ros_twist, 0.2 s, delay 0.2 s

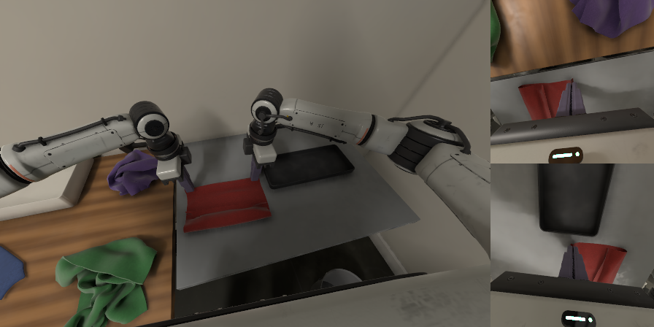R 482 -96 827, 0 7 -100, -100 -5 0, 2. L 472 116 827, 1 -7 -100, 100 5 0, 2. Base. Head -9 50. Camera 146 -12 1302, 64 -10 -77, -16 -99 0

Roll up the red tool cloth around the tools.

right_twist: {linear: {x: -0.116, y: -0.010, z: 0.131}, angular: {x: 0.00, y: 0.00, z: 0.00}}
right_gripper: {position: 0.005}
left_twist: {linear: {x: -0.115, y: -0.009, z: 0.130}, angular: {x: -0.01, y: -0.01, z: -0.15}}
left_gripper: {position: 0.004}
cmd_vel: {linear: {x: 0.000, y: 0.000}, angular: {z: 0.00}}
head: {pan: 0.00, tilt: 0.00}
